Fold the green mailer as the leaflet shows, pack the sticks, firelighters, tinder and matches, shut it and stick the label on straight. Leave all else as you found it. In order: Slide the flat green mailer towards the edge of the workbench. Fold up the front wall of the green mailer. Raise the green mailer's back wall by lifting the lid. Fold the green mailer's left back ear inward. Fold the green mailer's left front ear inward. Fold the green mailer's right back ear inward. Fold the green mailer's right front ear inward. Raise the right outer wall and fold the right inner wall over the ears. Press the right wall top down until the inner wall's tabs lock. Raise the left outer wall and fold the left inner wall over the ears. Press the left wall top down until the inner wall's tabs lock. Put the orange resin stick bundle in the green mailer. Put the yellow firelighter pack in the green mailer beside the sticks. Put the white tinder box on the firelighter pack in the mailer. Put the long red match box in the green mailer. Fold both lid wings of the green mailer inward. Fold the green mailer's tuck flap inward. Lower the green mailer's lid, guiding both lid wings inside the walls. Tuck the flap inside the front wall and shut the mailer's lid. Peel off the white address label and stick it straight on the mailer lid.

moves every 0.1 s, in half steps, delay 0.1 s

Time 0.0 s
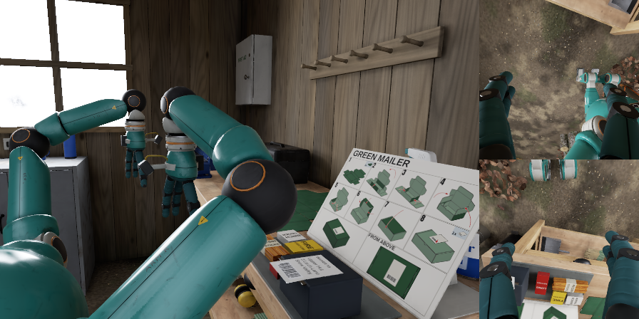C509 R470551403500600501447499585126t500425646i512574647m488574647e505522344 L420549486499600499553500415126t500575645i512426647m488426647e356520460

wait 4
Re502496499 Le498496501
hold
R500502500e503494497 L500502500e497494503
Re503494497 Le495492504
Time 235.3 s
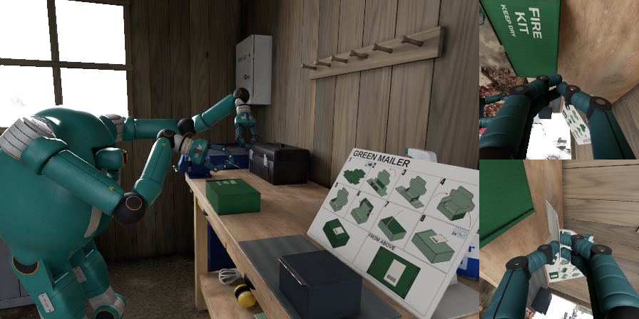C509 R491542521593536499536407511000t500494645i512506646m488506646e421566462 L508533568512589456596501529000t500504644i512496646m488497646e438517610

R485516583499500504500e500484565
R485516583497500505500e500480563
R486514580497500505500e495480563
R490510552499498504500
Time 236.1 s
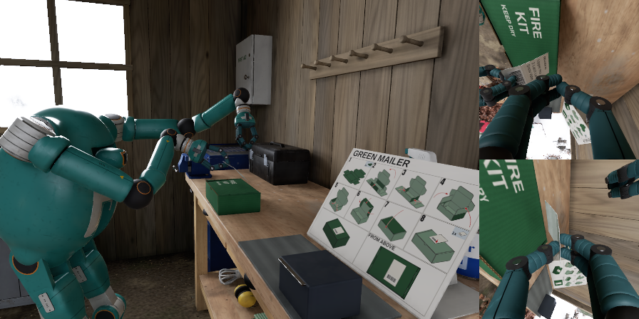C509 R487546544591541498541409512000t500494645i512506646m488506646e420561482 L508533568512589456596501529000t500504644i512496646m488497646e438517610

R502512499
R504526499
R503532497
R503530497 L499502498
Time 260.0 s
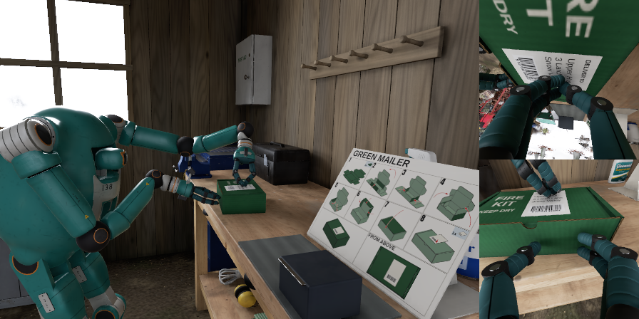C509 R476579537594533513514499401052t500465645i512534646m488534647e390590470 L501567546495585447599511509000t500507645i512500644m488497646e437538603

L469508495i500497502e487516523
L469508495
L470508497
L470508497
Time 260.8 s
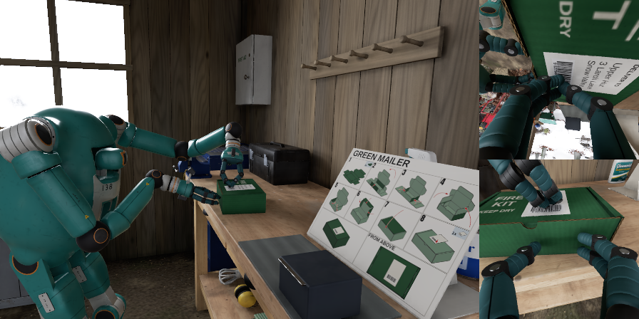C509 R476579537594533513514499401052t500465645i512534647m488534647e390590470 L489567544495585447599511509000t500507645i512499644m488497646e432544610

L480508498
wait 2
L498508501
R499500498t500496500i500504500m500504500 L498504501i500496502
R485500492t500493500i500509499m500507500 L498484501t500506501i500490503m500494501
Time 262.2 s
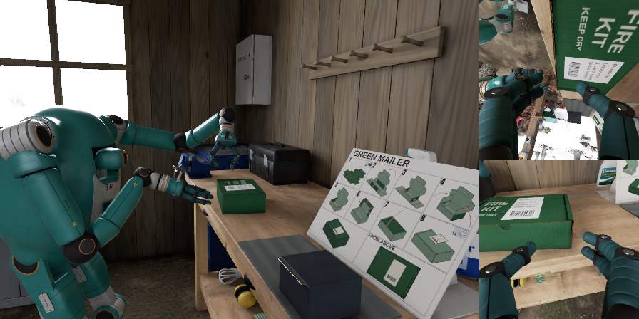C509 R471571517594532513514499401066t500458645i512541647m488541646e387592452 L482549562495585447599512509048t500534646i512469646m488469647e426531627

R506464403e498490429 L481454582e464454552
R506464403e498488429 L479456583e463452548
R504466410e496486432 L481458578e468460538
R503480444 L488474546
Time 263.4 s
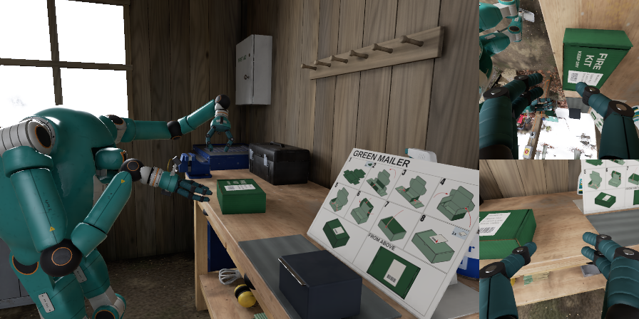C509 R472561491594532513514499401066t500458645i512541647m488541646e386589435 L476537584494585447599512509047t500533646i512469646m488469647e417521638

hold
hold
hold
hold
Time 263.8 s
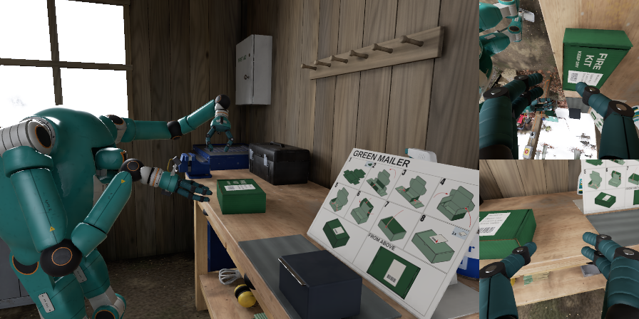C509 R472561491594532513514499401066t500458645i512541647m488541646e386589435 L476537584494585447599512509047t500533646i512469646m488469647e417521638

done
